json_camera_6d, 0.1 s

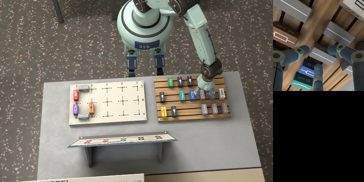R 355 0 1844, 0 46 89, 7 89 -46, 40, tips 0 -28 146, 24 14 146, -24 14 147. Base. Camera 2478, -1 -46 -89
{"arm": {"position": [0.355, 0.000, 1.844], "rotation": [0.998, -0.062, 0.028, 0.068, 0.886, -0.458], "gripper": 0.040, "thumb": [0.000, -0.028, 0.146], "index": [0.024, 0.014, 0.146], "middle": [-0.024, 0.014, 0.147]}, "base": [0.000, 0.000, 0.000]}

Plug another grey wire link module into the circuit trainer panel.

{"arm": {"position": [0.356, 0.006, 1.855], "rotation": [0.998, -0.063, 0.028, 0.069, 0.886, -0.459], "gripper": 0.034, "thumb": [0.000, -0.026, 0.146], "index": [0.023, 0.014, 0.146], "middle": [-0.022, 0.013, 0.147]}, "base": [0.000, 0.000, 0.000]}
